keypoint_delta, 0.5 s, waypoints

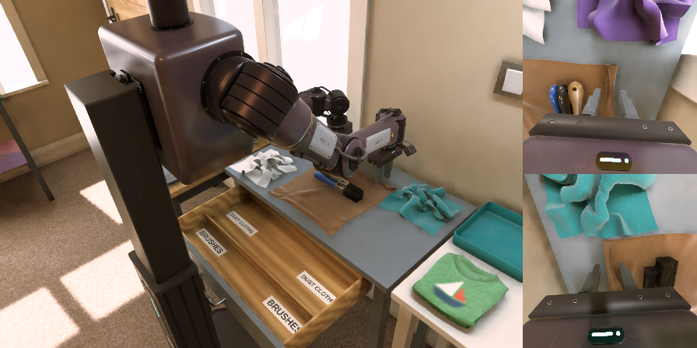R 319 775 984, 0 100 0, -79 0 -61, 34. L 192 773 1124, 1 100 0, 79 0 62, 34. Base. Camera 1613, -6 59 80, 100 10 0

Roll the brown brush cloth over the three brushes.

R503523500501500502501501501 L496524500499500500499500500 B500500500
